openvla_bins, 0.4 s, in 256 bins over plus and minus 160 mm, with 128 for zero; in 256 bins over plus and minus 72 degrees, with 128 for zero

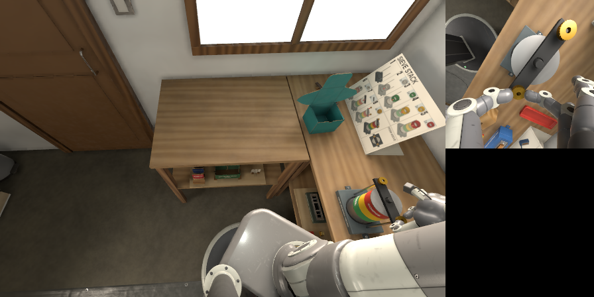R 582 231 633, 7 43 90, 81 -55 20, 20, tips 0 -24 158, 30 107 170, 0 19 161, -30 107 170. Base. Camera 874, 0 -48 -88

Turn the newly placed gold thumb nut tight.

129 129 128 128 161 188 9 128 128 128 128 122 131 128 129 128 128 123 130 128 128 128
